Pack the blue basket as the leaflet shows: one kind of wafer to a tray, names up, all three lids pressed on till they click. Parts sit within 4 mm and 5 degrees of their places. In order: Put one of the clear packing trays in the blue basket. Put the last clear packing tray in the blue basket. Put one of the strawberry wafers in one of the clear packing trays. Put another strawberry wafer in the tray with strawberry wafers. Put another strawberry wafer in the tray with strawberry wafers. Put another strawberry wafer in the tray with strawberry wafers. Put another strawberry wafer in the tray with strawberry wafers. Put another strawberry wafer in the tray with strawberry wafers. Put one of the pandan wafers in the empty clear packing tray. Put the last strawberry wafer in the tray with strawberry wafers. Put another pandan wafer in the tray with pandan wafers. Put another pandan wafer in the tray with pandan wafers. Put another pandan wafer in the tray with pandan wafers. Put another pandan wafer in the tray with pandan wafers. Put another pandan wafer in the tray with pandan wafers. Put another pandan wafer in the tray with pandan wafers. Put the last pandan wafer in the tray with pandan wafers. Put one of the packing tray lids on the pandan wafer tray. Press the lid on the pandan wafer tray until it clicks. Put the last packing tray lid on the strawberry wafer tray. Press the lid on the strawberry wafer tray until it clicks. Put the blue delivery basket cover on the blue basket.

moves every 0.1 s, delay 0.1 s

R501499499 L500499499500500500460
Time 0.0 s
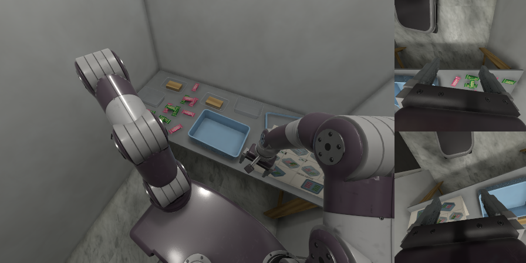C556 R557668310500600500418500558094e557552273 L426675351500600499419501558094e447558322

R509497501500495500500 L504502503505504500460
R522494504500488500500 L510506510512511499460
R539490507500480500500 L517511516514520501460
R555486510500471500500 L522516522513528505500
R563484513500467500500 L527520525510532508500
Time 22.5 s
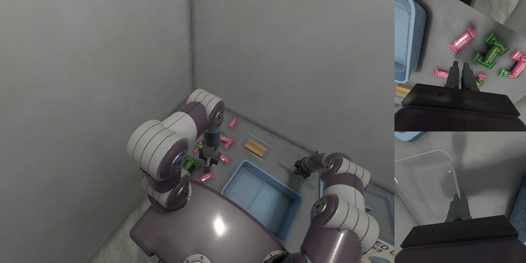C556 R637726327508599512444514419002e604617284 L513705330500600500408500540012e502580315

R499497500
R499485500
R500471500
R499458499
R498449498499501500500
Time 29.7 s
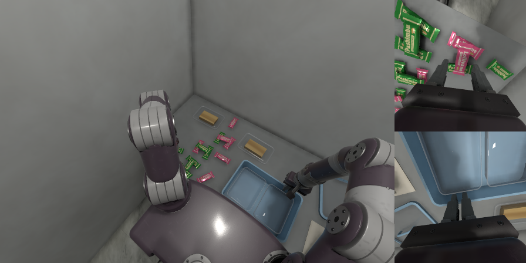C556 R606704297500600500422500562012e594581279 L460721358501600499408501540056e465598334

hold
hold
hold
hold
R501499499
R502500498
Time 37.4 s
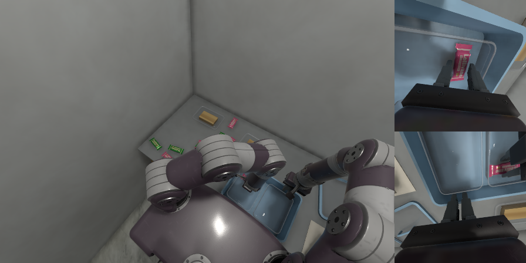C556 R606705297500600500422500562012e593582279 L572730316523593529558463572038e546608295

hold
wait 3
L496488496
L493475492498500500500
L491464486491501500500
L488457485484502500500e469456509
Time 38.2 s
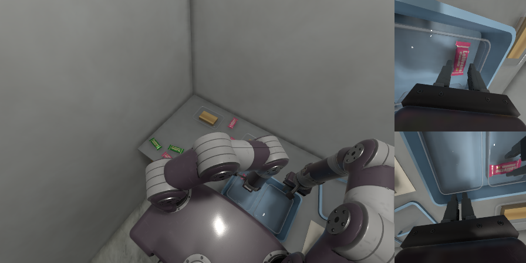C556 R606705297500600500422500562012e593582279 L569718311524595520559469575038e543597295

L482458499485500503500
R498498500 L478463516489498506518
L480477531494496506500
L483492541498495506500
L484499546498495507500
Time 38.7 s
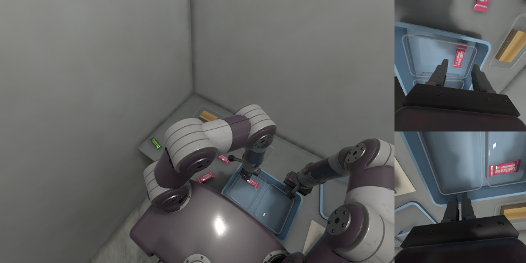C556 R606704297500600500422500562012e593581279 L561704325515599507556486581056e533581308

L482501550498495507500
L479501553498495507500
L477500557497494507500
L478499560497494506500
L480500560497494505500
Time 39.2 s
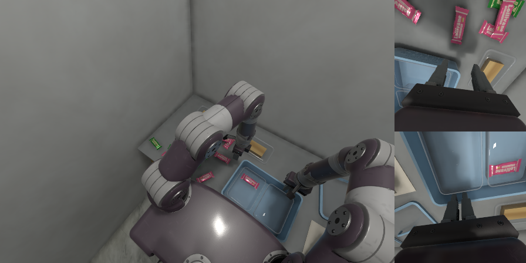C556 R606704297500600500422500562012e593581278 L550704355503600501549497587056e528584329

L481501560498494504500
L482504559499494502500
L483510554500494501500
L487522539501496500500
Re500501500 L492531524502497500500e497536517
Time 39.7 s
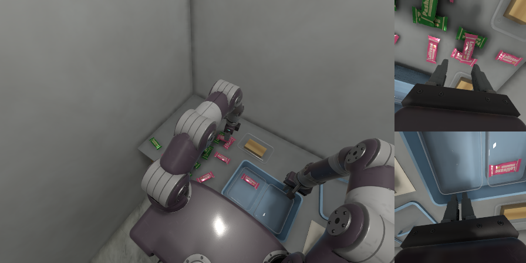C556 R606704297500600500422500562012e593581278 L543710380500600499541501591056e519598343

L496532511
L498527503
L499516499
hold
hold
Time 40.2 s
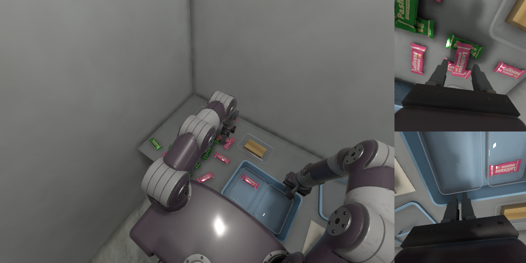C556 R606705297500600500422500562012e593582278 L542722383500600500540500592056e519610346

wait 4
R500499499 L500499499
hold
hold
L500500500
L500506500500501500500
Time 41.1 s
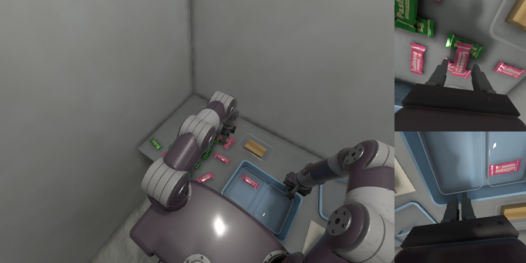C556 R606705297500600500422500562012e593582278 L542722383500600500540500592056e519610346

L501511500500502500500
L501512500
L500510500
L499509499
L499508499
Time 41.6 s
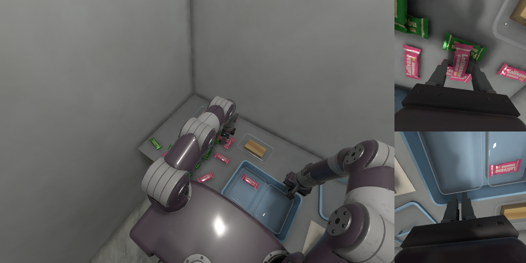C556 R606705297500600500422500562012e593582278 L543729383500600500542500591056e519617346

L499504499
hold
hold
L500499499500500500481
hold
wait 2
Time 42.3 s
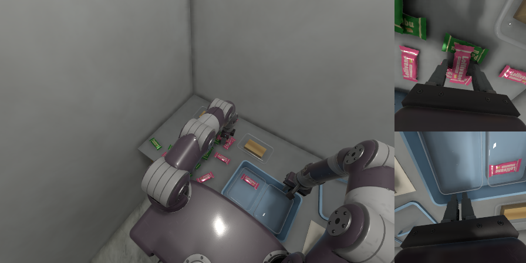C556 R606705297500600500422500562012e593582278 L543730383500600500542500591055e519618346

hold
hold
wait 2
L499485499
L499470498
R500499499 L500458494
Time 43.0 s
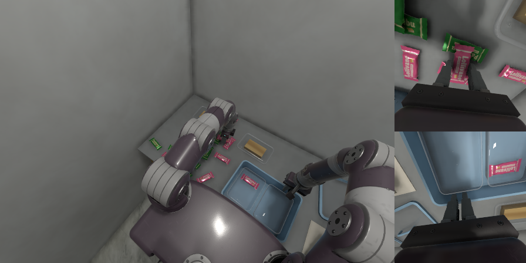C556 R606705297500600500422500562012e593582278 L543726383500600500542500591039e519612346

L502452487499501501500
L504458469496502503500
L506468452494504504500
L508482440494505505500
L509494434493505505500
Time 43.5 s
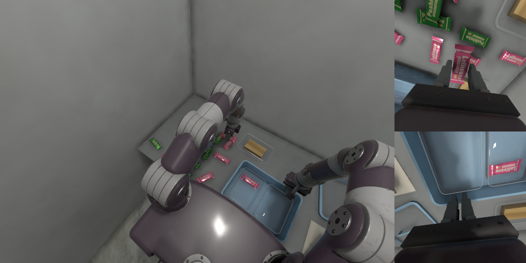C556 R606705297500600500422500562012e593582278 L545705364495600495546507588039e525589337

L509499431492505505500
L508499431492505504500
L508499431492505504500
L508499431492506504500
L508499431491506504500
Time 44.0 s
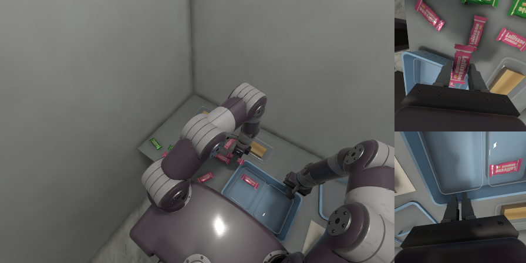C556 R606705297500600500422500562012e593582278 L550705331486598484552521582039e536585321

L508499432491505504500
L509501433492504504500
L508504438492504503500
L504513458494503502500
L501520479
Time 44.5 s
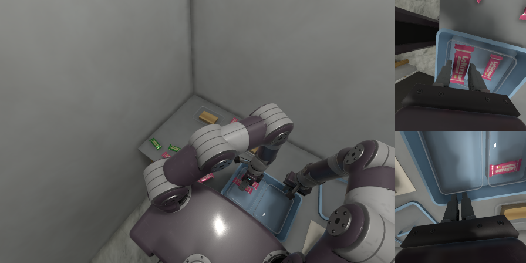C556 R606705297500600500422500562012e593582279 L554706297477594473558535574039e546588304

L500515492498500500500
hold
hold
hold
hold
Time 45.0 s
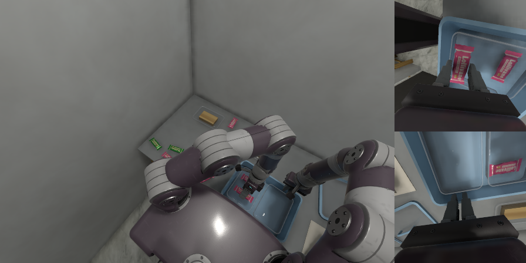C556 R606705297500600500422500562012e593582278 L555712294477593471558537573039e548592303

hold
hold
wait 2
L499512500
L499526500500501500500
L499534500
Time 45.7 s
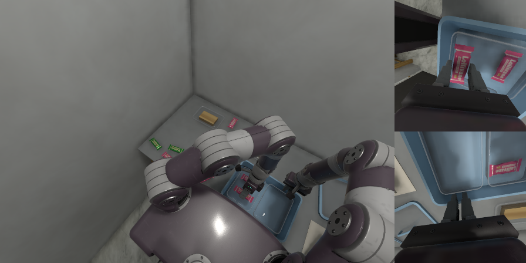C556 R606705297500600500422500562012e593582279 L555716294476593471558537573039e549598304

L499535500
L498527499
L498516499
L499506499
L498501499500500499503
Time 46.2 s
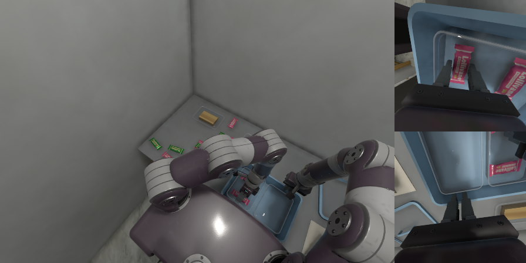C556 R606705297500600500422500562012e593582278 L554730294476593471558538572039e550610304

L499499500
hold
L499499499
L498499498500500500496
L497499498
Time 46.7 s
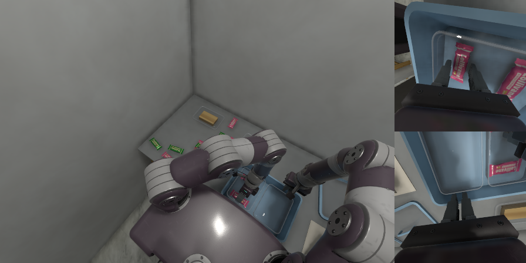C556 R606705297500600500422500562012e593582278 L554730293477593471558537572038e550609304

L497499498
hold
hold
hold
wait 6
L502487504
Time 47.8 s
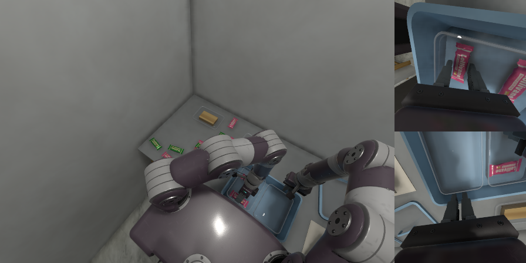C556 R606705297500600500422500562012e593582278 L554729293476593471558537572038e550609304

L505473508502500499500
L509462514509500496500
L509456519517499492518
L496458523520490489500
L479465526519479487500
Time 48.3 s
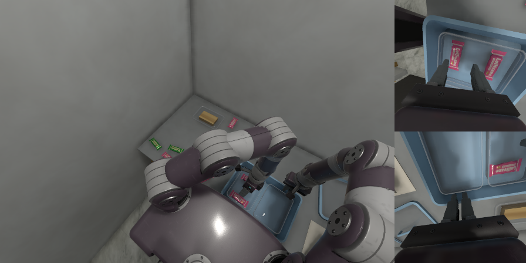C556 R606705297500600500422500562012e593582279 L555709304491599494553510584056e545586302

L461479526513471487500
L449492522507465486500
L443499521504463488500
Re500500499 L442500521504463491500e476507539
L441502521503463494500
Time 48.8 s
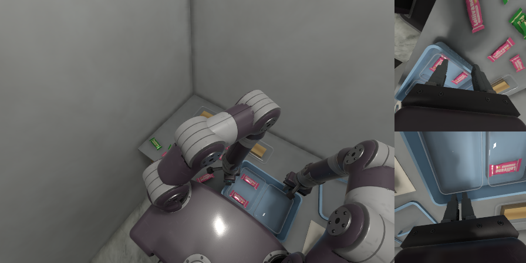C556 R606706297500600500422500562012e593582278 L531705314511599506497494600056e532580316

L442508520502464497500
L453521514499472501500
L468532508495482505500
L482534503492490508500
L493529499492496508500
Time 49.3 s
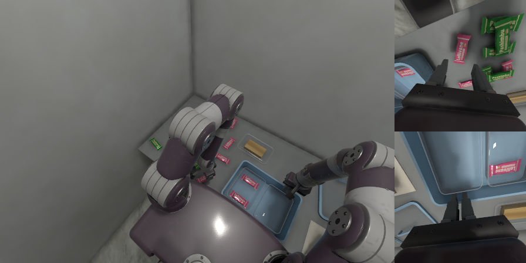C556 R606706297500600500422500562012e593583278 L510718321505600504455498589056e520594334

L498516498495500505500
L499505498
hold
hold
hold
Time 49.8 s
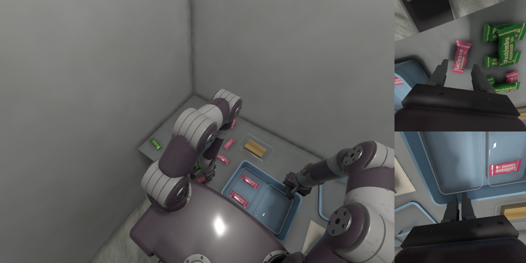C556 R606706297500600500422500562012e593583278 L509723321500600500455500589056e521598336

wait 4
L500499499
hold
hold
hold
L499510500
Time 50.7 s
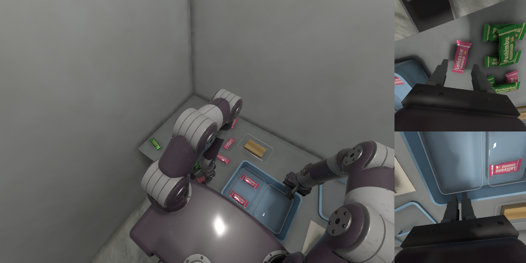C556 R606706297500600500422500562012e593583278 L510723321500600500455500589056e521598335

L499520500
L500521500
L500517499
L500513499
L500510499
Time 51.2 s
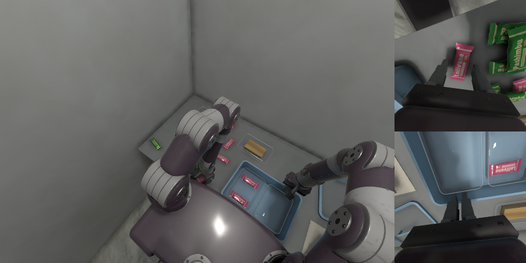C556 R606706297500600500422500562012e593583278 L510733321500600500455500589056e521609336

L499506499
hold
hold
L500499500500499500481
hold
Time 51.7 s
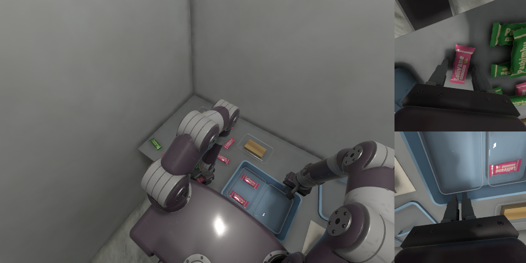C556 R606706297500600500422500562012e593583278 L510734321500600500454500589039e521610336

hold
hold
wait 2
R506499494 L499486499
R513499487 L500471499
R521499479 L501459499
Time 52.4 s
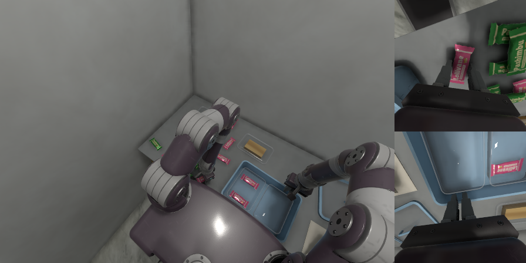C556 R609706294500600500422500562012e595583276 L510728320500600500454500589039e521604336

R527499475 L503451498500497500500
R524499478 L511452496501488499500
R516499484 L521458494502478498500
R508499491 L530473492502470497500
L535490490502464495500
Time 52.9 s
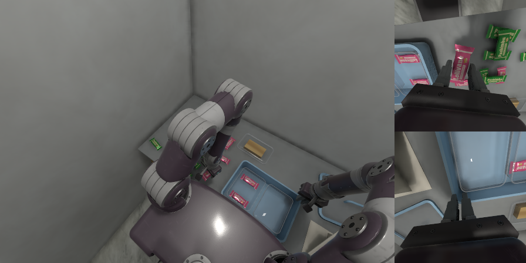C556 R619706286500600501422499562012e603583270 L518706319502600504430499571039e525580325

R500499500 L537498491502462494500
L537499490502462493500
L536499490501462492500
L537499490500462492500
L537499490500463491500
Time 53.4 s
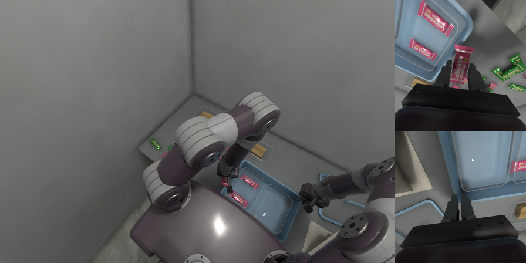C556 R619706286500600500422500562012e603583270 L538706314508599512401508507039e536579308

L538499490500463490500
L537499490499463490500
L536499491499463490500
L536500491498464489500
L533503491498468489500
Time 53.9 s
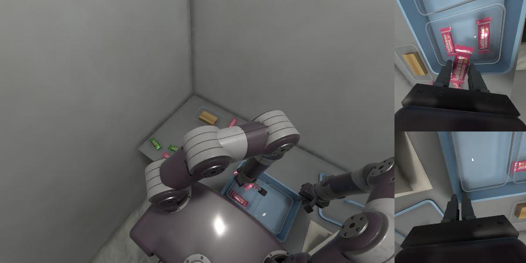C556 R619706286500600500422500562012e603583270 L559706309515597520423524440039e543581296

L521512494499478492500
L510520497499490496500
L503514499500497498500
L499504500
hold
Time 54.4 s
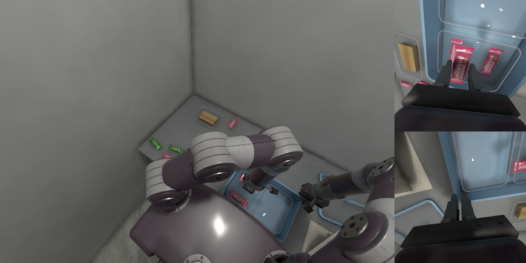C556 R619706286500600500422500562012e602583270 L565713307518596523440529425039e546589292

hold
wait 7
R498499500 L498499500
hold
hold
hold
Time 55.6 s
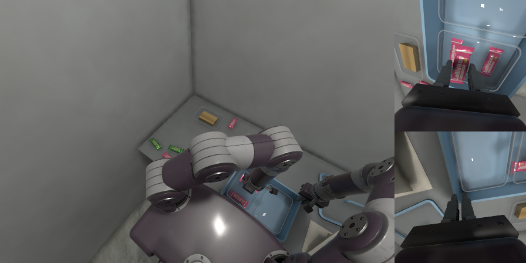C556 R619706286500600500422500562012e602583270 L565713308518596523440529426039e546588292

R499499500 L498512500
L498526500499500500500
L499534500
L499536500
L498527500e506528500
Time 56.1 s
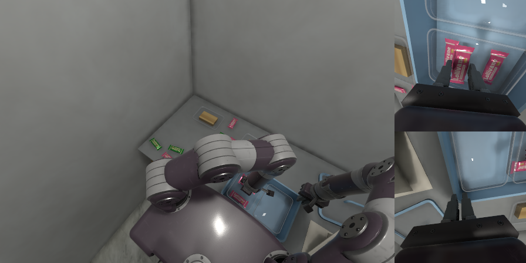C556 R619706286500600500422500562012e602583270 L565728308517596522440528425039e548602293

L498516499e504517501
L499507499e502508500
L499501500500500500504
hold
hold
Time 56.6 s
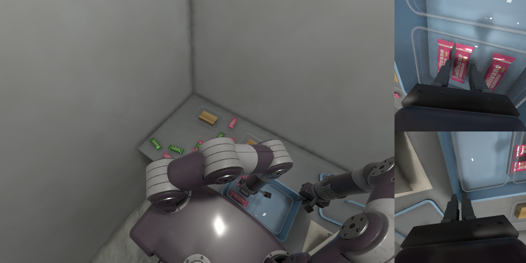C556 R619705286500600500422500562012e602582270 L565730308517596522440528425043e549606294

L501499501
L502499503
hold
hold
hold
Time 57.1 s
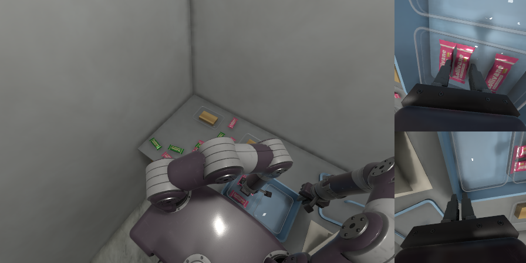C556 R619705286500600500422500562012e602582269 L566730309517596522440528425043e549606294

L496486496501502500500
L494471493501503500500
L491459490501505501500
L487452490501506502513
L474456498500506502500
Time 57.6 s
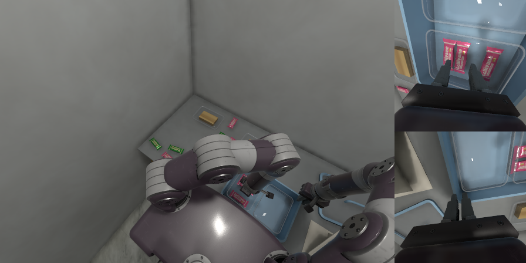C556 R619705286500600500422500562012e602582270 L561711305518596522433528431056e546589291

L460466509499505503500
L448482520498507505500
L440495527498510506500
L438500530498509505500
L437500530498506505500
